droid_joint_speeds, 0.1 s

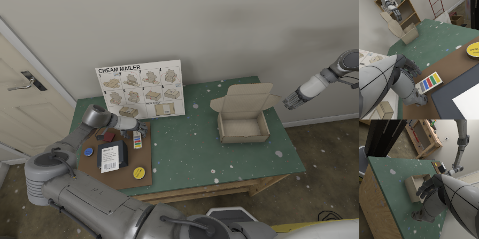R joints 69 70 -72 103 123 -61 -90, 601 -252 166, 25 9 -96, -50 86 -4, 45, tips 14 20 134, 25 81 136, 7 81 135, -11 82 131. L joints 50 77 -89 62 -26 63 62, 551 503 47, 0 -3 -100, -13 99 -3, 62, tips 12 -11 134, 25 -89 135, 6 -89 135, -11 -90 131. Torso joints 798. Base. Camera 133 251 823, 54 3 -84, -4 -100 -6

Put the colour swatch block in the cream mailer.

[0.00, 0.00, 0.00, 0.00, 0.00, 0.00, 0.00, 0.56, 0.000, 0.000, 0.000, 0.000, 0.000, 0.000, 0.000, 0.000, 0.000, 0.000, 0.000, 0.000, -0.08, -0.12, 0.01, -0.13, 0.03, -0.02, -0.09, 0.48, 0.002, -0.013, 0.000, 0.000, 0.017, 0.000, 0.000, 0.017, 0.000, 0.000, 0.017, 0.000, 0.000, 0.000, 0.000, 0.00]
